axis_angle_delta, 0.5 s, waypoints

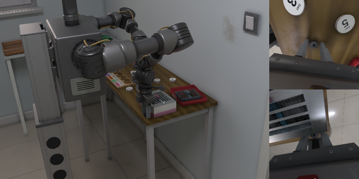R 351 -38 796, 0 0 -100, 8 -100 0, 37. L 423 203 796, 0 0 -100, 99 -14 0, 36. Base. Camera -133 -1324 1592, 29 86 -43, 94 -34 -5

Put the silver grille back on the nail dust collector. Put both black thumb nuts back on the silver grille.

right position: 0.0 0.0 -0.3; rotation: 0.32 -0.93 -0.16 0.1; gripper: 2.1
left position: 0.0 0.0 -0.2; rotation: 0.32 -0.93 0.16 0.1; gripper: 2.1
base: 0.0 0.0 0.0
